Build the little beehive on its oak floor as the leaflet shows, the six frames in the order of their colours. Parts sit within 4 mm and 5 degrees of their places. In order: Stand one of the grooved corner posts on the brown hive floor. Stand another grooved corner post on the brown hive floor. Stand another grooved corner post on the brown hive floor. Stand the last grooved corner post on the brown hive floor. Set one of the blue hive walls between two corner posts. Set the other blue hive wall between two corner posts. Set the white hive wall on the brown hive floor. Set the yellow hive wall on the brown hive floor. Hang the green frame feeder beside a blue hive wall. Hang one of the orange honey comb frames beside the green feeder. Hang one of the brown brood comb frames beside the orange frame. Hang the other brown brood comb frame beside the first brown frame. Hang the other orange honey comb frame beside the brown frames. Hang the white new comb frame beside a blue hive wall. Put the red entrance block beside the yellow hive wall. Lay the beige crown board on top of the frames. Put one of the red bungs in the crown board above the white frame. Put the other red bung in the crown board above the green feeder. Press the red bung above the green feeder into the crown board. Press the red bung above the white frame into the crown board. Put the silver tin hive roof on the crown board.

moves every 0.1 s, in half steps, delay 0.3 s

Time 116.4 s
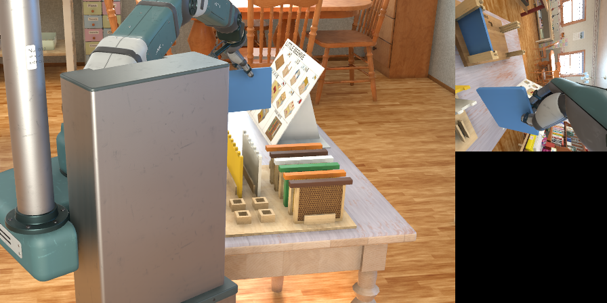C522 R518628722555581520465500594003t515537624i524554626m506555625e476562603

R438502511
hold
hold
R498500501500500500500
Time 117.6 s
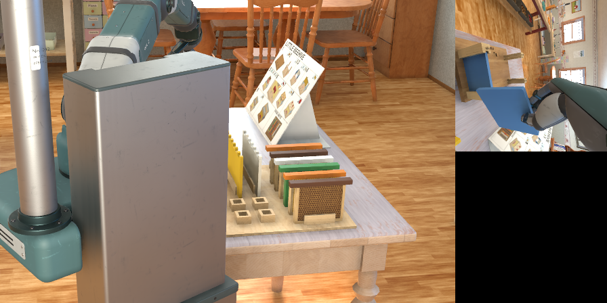C522 R486629729551581529451500587003t515537624i524554626m506555625e463561606

R499500498 B500500572
R499500498 B500500576
B500500579
B499500581
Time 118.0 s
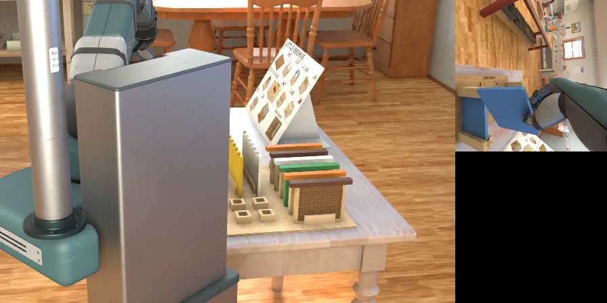C522 R450629730546581537437500578003t515537624i524554626m506555625e448561605

B499500580
B500500578
B500500575
B500500569
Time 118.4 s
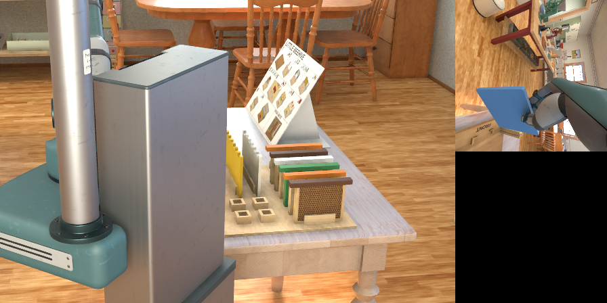C522 R401629722536581546421500561002t515537624i524554626m506555625e428561600

B500500562
R500498500500500500500 B500500553
R500500500 B499500544
B499500533
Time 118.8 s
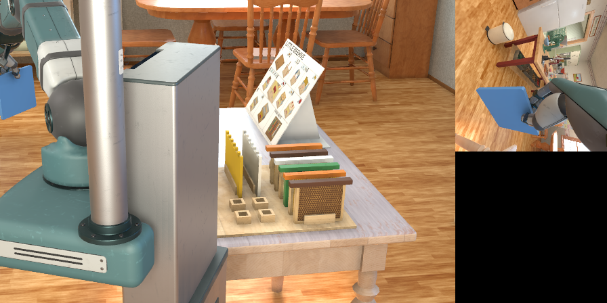C522 R357629704525581553409500542002t515537624i524554626m506555625e410561590

R503498501 B500500523
R501498502i497489495m500492496 B500500511
R501500502 B502500500
B507500490
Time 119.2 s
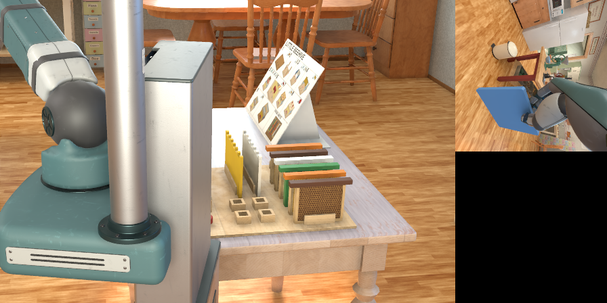C522 R333629688518581556405500530002t515537624i524554626m506555625e401561583

B515500481
B522500471
R498502501 B529499462
B535499453
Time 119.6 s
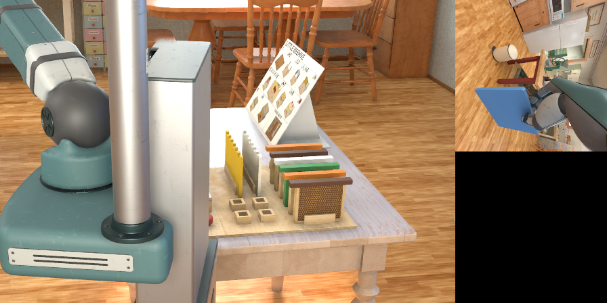C522 R331628687517581556404500529002t515537624i524554625m507555625e399561582

R502500503 B542498447
R498500501500500500500 B547498441
B552497434
R501502502 B556496429
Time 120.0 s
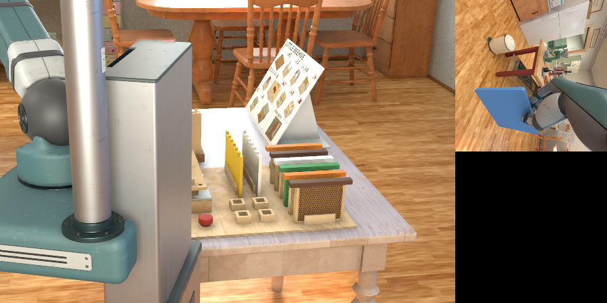C522 R337629701523581554408500538002t515537624i524554625m507555625e395561590

Rt503519493i497489496 B560495424
B563495422
B566495419
B567494418
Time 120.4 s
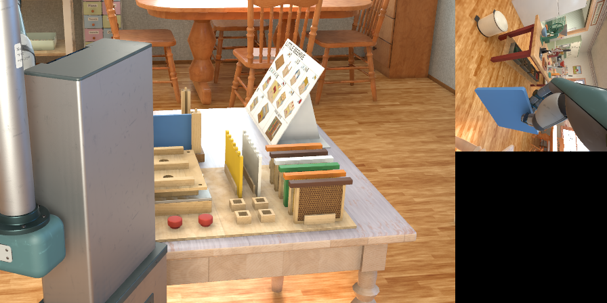C522 R353629724533581549416500555002t515537624i524554625m507555625e388561604

R503500501 B568494416
B568494418
B567494419
B566494420
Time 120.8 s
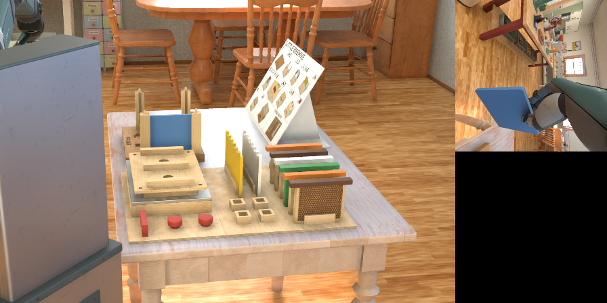C522 R378629749543581540432500573003t515537624i524554626m507555625e384561624

B563495424
B560495428
R500498500 B557495431
B553496436
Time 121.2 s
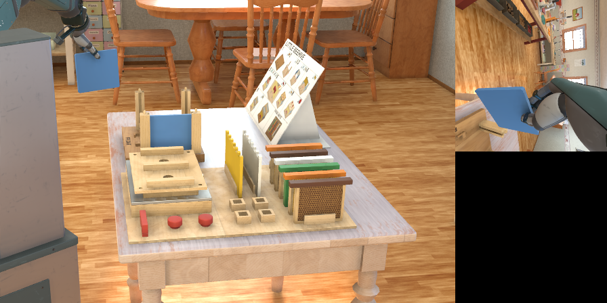C522 R410629768552581528452500588003t515537624i524554626m507555625e385561645

R500500500 B548496444
B543497449
R501498497 B537497457
Rt504520492 B530498466
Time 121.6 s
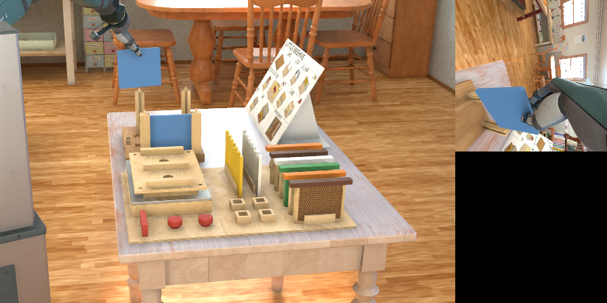C522 R440629778557581516472500596003t515537624i524554626m507555625e390562663

R499498498 B523498474
R497498499 B516499484
R497498499 B509499491
hold
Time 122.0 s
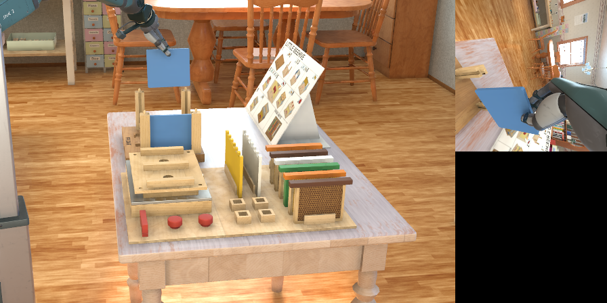C522 R461629780558581508486500599003t516537624i524554626m507555625e395561673

hold
hold
hold
hold
